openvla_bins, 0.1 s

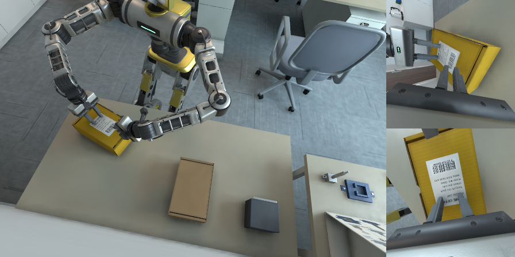R -442 -46 911, 17 60 78, -50 74 -46, 35. L -327 0 866, -76 -3 64, 47 66 59, 12. Base. Camera 916, 9 -47 -88

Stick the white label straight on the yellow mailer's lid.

128 128 128 128 128 128 81 141 136 125 123 140 124 28 128 128 128
